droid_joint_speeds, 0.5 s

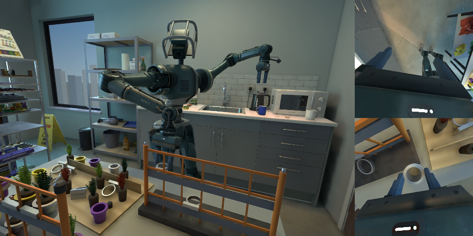R joints 85 80 -110 110 67 -72 114, 376 -448 143, 5 -23 -97, -97 -23 0, 53. L joints -21 125 33 89 122 -97 18, 419 405 485, 0 0 -100, 0 -100 0, 110. Torso joints 482. Base. Camera 870 -874 482, -68 70 -22, 71 70 3

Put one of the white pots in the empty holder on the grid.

[0.00, -0.67, 0.14, -0.90, 0.26, 0.01, -0.49, 0.56, 0.00, -0.01, 0.00, 0.01, 0.00, 0.01, 0.00, 0.00, 0.003, 0.000, 0.000, 0.000]
